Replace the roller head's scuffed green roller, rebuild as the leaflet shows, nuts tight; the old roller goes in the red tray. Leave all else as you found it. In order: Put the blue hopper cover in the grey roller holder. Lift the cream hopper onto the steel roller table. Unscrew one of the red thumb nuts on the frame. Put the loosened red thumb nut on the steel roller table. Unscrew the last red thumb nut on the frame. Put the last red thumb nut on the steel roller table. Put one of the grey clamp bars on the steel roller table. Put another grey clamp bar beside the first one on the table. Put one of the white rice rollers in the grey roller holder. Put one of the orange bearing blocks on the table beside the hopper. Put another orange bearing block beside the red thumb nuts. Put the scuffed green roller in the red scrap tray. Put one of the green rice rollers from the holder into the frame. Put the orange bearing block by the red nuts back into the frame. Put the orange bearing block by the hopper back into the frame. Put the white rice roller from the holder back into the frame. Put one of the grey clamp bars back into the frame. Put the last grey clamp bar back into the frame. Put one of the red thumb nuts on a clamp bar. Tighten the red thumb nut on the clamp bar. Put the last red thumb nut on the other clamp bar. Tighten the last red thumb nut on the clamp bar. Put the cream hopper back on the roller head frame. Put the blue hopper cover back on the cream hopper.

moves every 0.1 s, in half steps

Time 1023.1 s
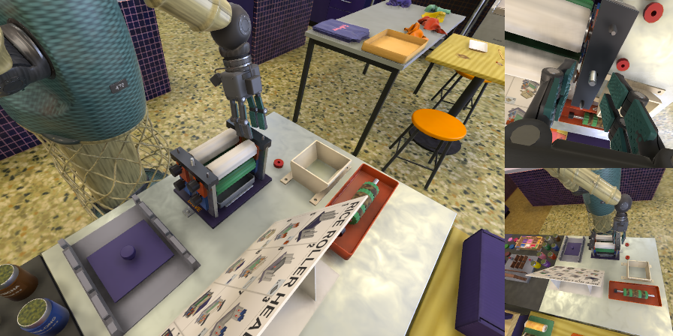C547 R508600383523595478568500573044e410485333

R500456506501498501500
R504460535506492506500
R507472568508484511500e521510505
R510498588510480513500e544520514
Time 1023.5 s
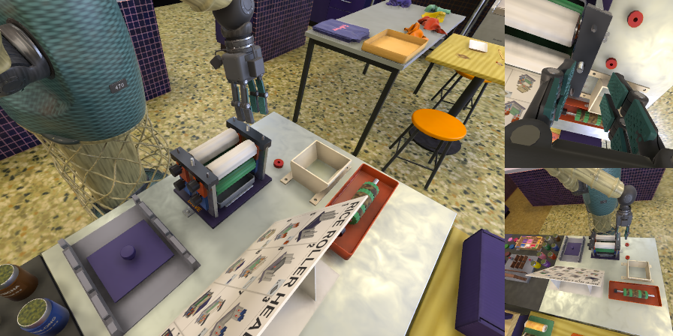C547 R508593388521596482565500576044e410484333

R511526592508480511500e558528520
R507556579508482511500e566540517
R505580557510482513500e566552506
R501596535508482514500e562560496
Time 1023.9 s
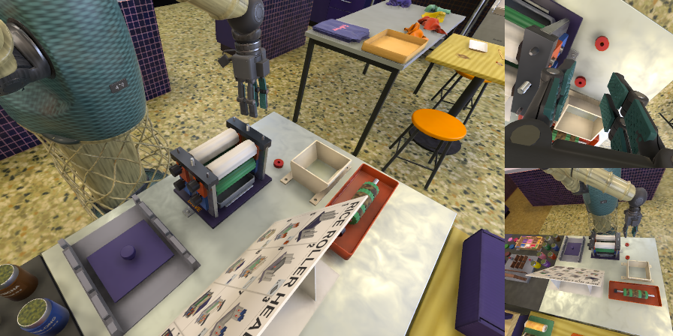C547 R510603407513599491552501585044e424492337

R500602523507482513500e560568490
R500604517507482513500e555572488
R500600511507482513500e551572487
R500584506507484510500e540562489
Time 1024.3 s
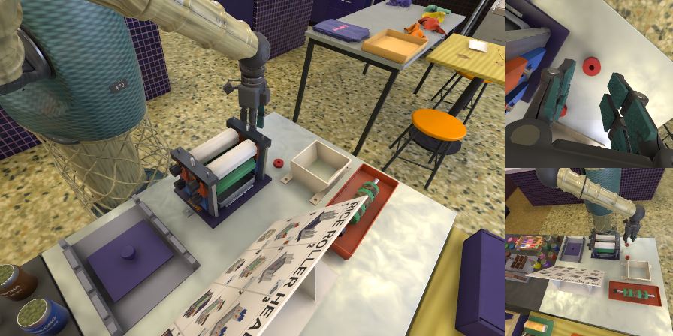C547 R510625410503600497540501592044e436507335

R500564503504488507500e528546492
R499534501
hold
R499500501500500500500
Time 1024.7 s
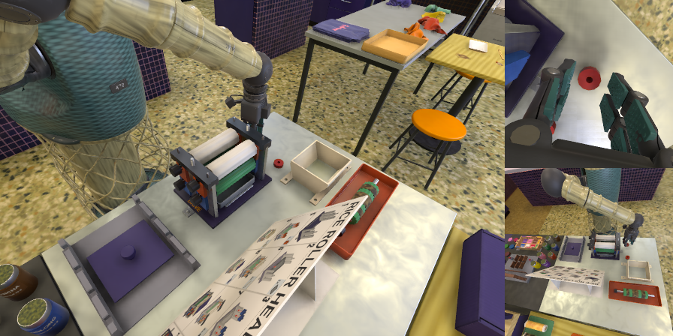C547 R510634411500600499535501594044e440514335

hold
R500504500
R501520501
R501536501503500500500
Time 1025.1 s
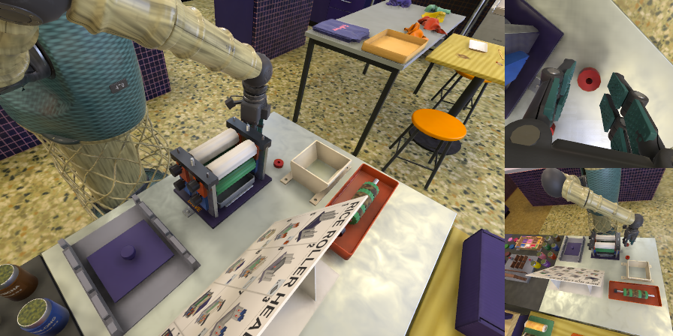C547 R510635411500600499535501594043e441514335

R500536500
R500524500e509516497
R499510501
hold
